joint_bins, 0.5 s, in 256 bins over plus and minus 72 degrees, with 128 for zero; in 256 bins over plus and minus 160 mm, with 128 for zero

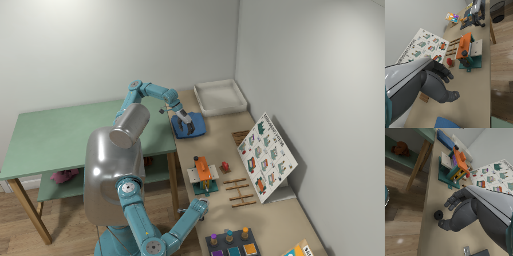R joints 105 83 -98 129 96 -48 -17, 429 -257 42, 0 0 -100, 51 86 0, 37, tips 15 21 124, 24 73 125, 6 73 125. L joints 123 74 -88 129 100 -66 12, 447 222 178, 0 0 -100, -68 73 0, 35, tips 15 -22 125, 24 -72 125, 6 -72 125. Torso joints 174. Base. Camera 218 -1194 1423, 14 75 -65, 98 -21 -3

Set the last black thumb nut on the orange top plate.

128 128 128 128 128 128 128 98 128 128 128 128 128 128 128 128 128 129 130 129 131 122 126 140 93 128 128 128 128 128 128 128 128 128 128 128 128 128
